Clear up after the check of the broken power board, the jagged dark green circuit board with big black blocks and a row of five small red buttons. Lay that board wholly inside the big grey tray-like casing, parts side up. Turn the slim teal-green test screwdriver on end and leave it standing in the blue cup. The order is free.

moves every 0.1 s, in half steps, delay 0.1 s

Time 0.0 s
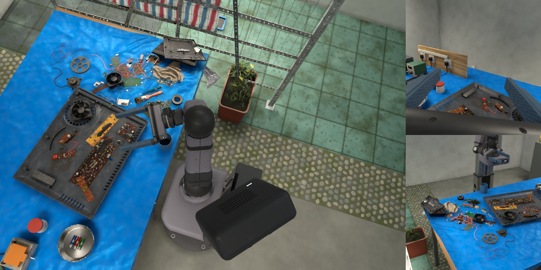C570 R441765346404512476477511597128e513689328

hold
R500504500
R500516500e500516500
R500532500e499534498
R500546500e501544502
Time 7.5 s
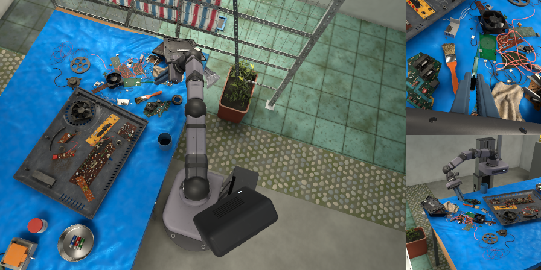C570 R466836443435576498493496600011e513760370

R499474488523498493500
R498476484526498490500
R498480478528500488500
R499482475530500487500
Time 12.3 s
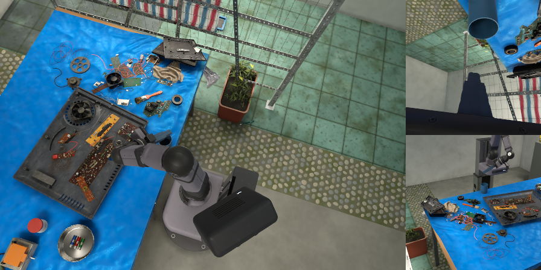C570 R488806364557561555440485579000e499710304

R562524557530532527500
R564522557530532527500
R566522556530532527500
R568522556530532527500
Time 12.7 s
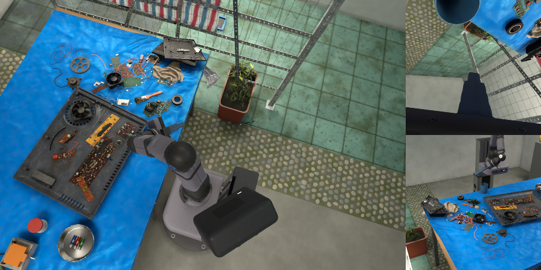C570 R502811376559561553467459585000e501710309

R568522556530532527510
R568522556530532527508
R567522554530532527500
R569522553530532527500
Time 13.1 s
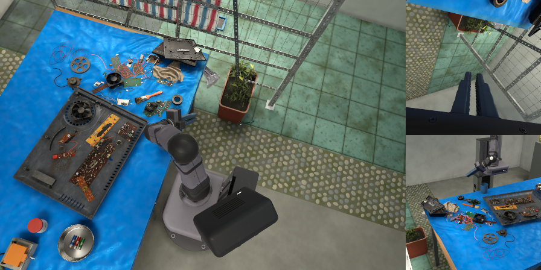C570 R519817390560562551502435576006e503711317

R570520555532532526511
R570520555532532526500
R571520552533532528512
R571520552533532528500
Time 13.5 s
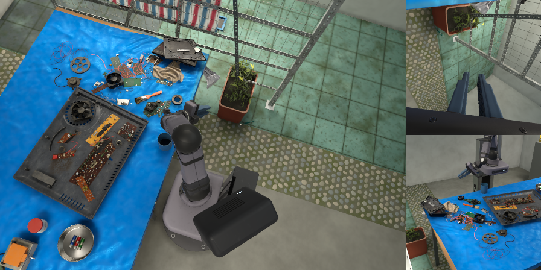C570 R533821400560562550530424558017e505713324

R573520552532530526505
R574520554532530526500
R574520554533530528506
R573520552533530528500
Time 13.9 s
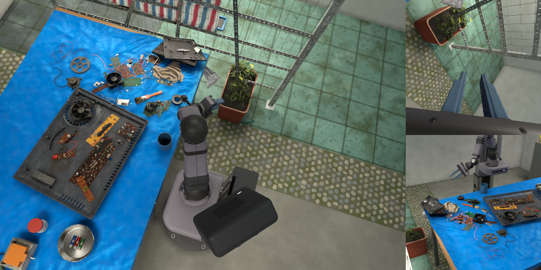C570 R551826412559562551559423525033e513718336

R575520551535530527506
R577520553535530527500
R577520553533530528505
R577520551533528528500
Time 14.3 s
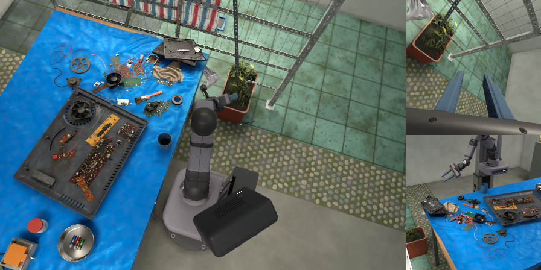C570 R566830422558562552575434495039e520722342

R576520549535528527506
R576522549534528526500
R576522549535528527500
R576522547535528527500
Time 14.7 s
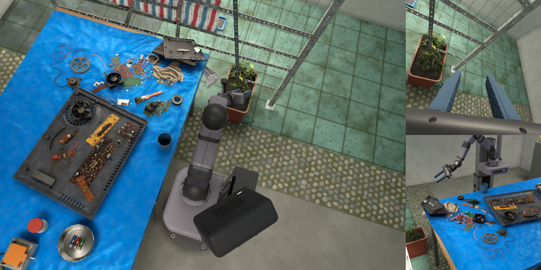C570 R583835433557561555582456464050e529730350

R577522545535526527500
R572520542532524526500
R564518536529522523500
R547514526521518517500
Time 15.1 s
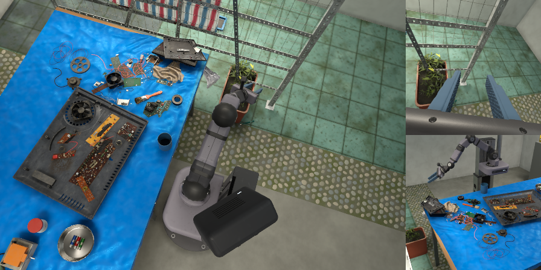C570 R599840442556559558578485440050e539740355

R528508517513510511500
R513502509508504506500
hold
hold
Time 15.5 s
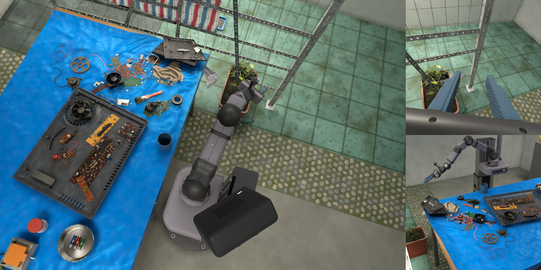C570 R607842446556558560573500432050e543745357

hold
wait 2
R500504500
R500510500e498510501
R500516500e498518501
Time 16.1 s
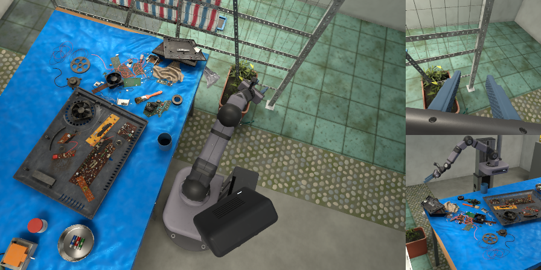C570 R607842446556558560573500432050e544745357

R500520500e498524501
R500526500e498528501
R500534500e500536500
R500542500e501542502
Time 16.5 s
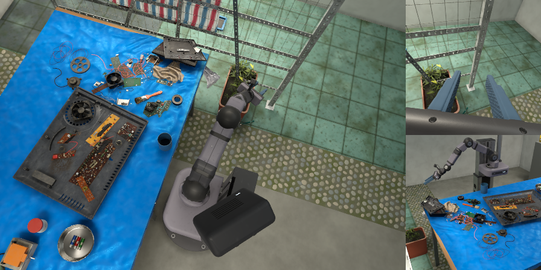C570 R607847446556558560573500432050e543750357

R500546500e501544502
R500550500e501548504
R500550500e501548504
R500542500e501544502
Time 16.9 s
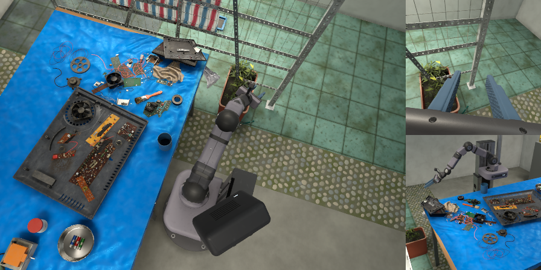C570 R607857446556558560573500432050e544760357

R500540500e498542501
R500544500e500544500
R500544500e501544502
R500538500e500540500
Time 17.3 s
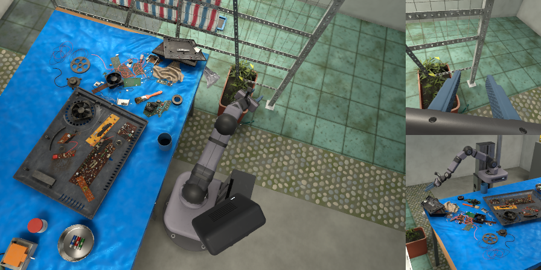C570 R606868446556558560573500432050e544772357

R500540500e498540501
R500542500e501542502
R500540500e501540502
R500534500e498536501
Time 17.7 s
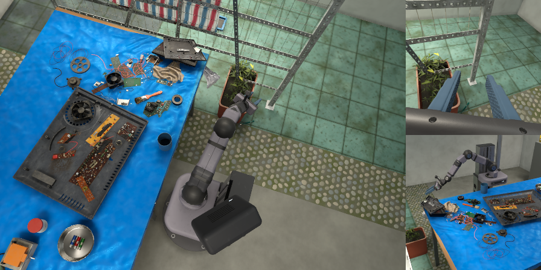C570 R606876446556558560573500432050e544779357

R500534500e498536501
R500538500e500538500
R500538500e500540500
R500542500e500542500
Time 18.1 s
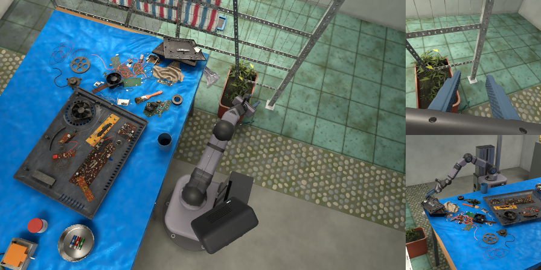C570 R606884446556558560573500432050e544787357

R500542500e500542500
R500540500e500542500
R500542500e500542500
R500542500e500542500
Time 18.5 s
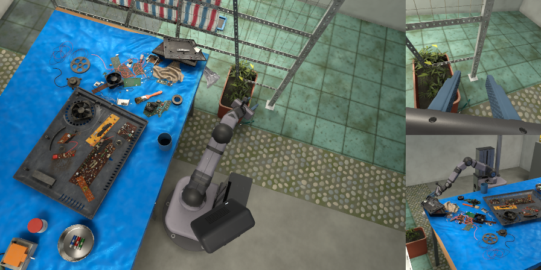C570 R607893446556558560573500432050e544796357

R500540500e500540500
R500542500e501542502
R500538500e500540500
R500538500e500540500
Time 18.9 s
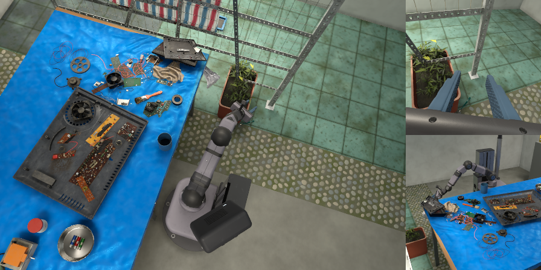C570 R606903446556558560573500432050e544805357

R500542500e500542500
R500544500e501544502
R500540500e500540500
R500538500e500540500
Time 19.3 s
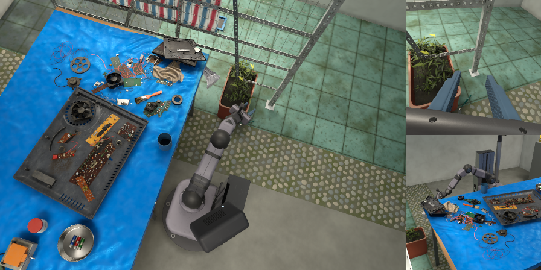C570 R607913446556558560573500432050e544816357

R500540500e500540500
R500540500e500540500
R500538500e500540500
R500540500e500540500
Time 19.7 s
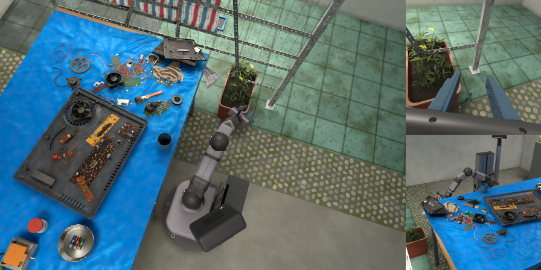C570 R606920446556558560573500432050e544823357

R500540500e500540500
R500542500e500542500
R500542500e500542500
R500542500e500542500
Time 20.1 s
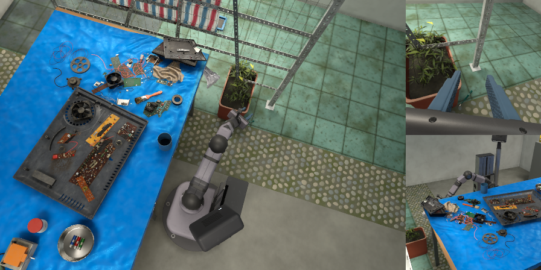C570 R606929446556558560573500432050e544832357

R500540500e500540500
R500536500e499538498
R500528500e497534497
R500522500e497526497
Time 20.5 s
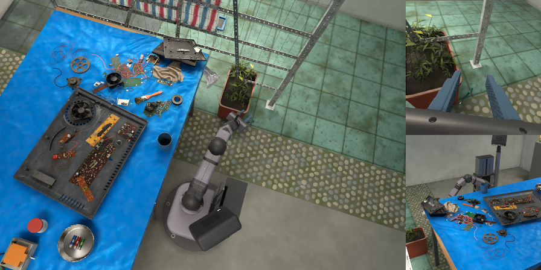C570 R607938446556558560573500432050e544841357

R500516500e500518500
R499512498e501510502
hold
R500504500
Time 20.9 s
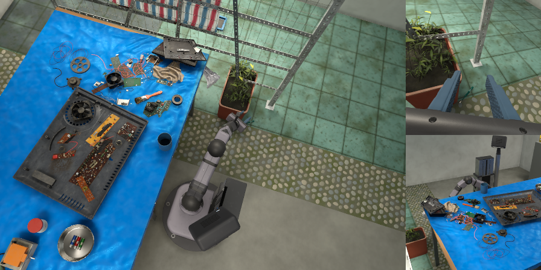C570 R606941446556558560573500432050e543845357

hold
hold
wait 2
R500506500e500506500
R500514500e500514500
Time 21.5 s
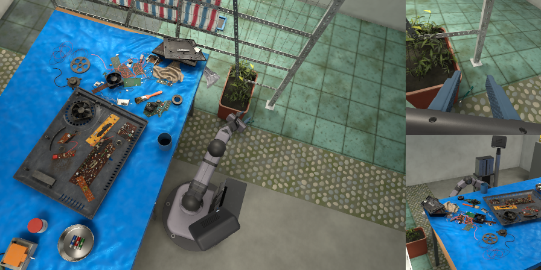C570 R607942446556558560573500432050e543845357

R500522500e500524500
R500530500e500530500
R500538500e500538500
R500544500e501544502
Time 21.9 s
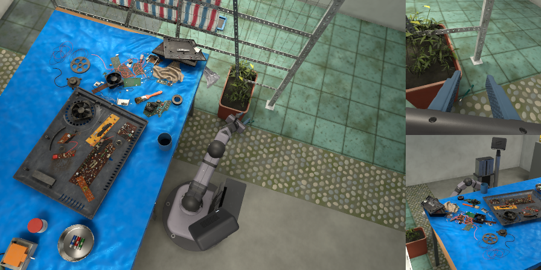C570 R606948446556558560573500432050e543850357

R500550500e501548504
R500548500e501546504
R500544500e501544502
R500540500e500542500
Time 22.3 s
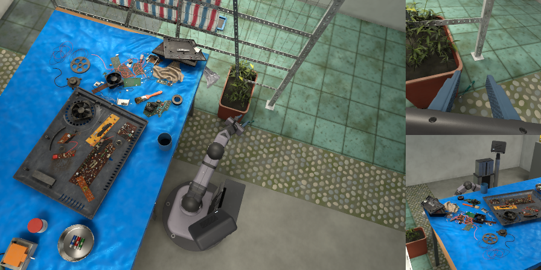C570 R606958446556558560573500432050e544860357

R500540500e500542500
R500542500e500542500
R500542500e501544502
R500540500e500542500
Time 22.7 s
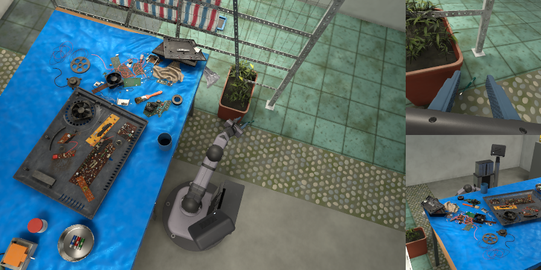C570 R606968446556558560573500432050e544869357

R500540500e500542500
R500544500e501544502
R500542500e501542502
R502538499e500540500
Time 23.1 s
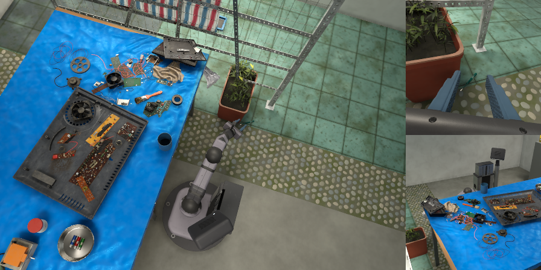C570 R606977446556558560573500432050e544878357

R500540500e500542500
R500544500e501544502
R500542500e501542502
R500538500e500538500
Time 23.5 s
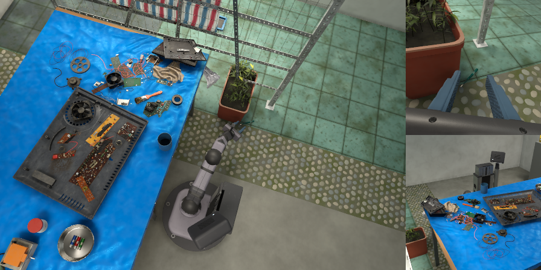C570 R607986446556558560573500432050e544887357

R500536500e498538501
R500538500e498540501
R500542500e500542500
R500542500e500542500
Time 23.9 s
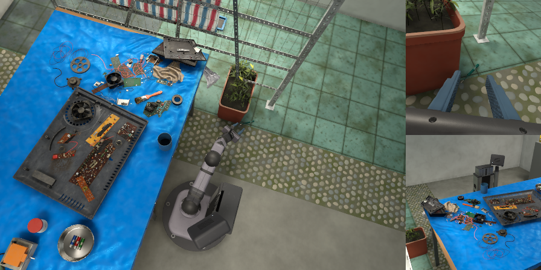C570 R607994446556558560573500432050e544896357

R500540500e500542500
R500542500e500544500
R500546500e500544500
R500544500e501542502
